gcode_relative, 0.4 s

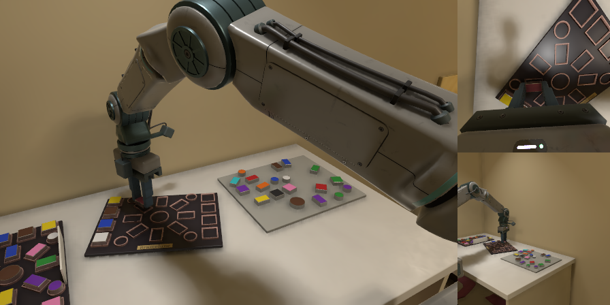R 687 218 36, -1 1 -100, -92 -40 1, 33. Base. Camera 31 319 469, 80 -40 -45, -45 -89 -1

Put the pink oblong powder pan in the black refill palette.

G91 G1 X-0.1 Y-0.8 Z-9.8 A0.0 B0.0 C0.0 S28.1
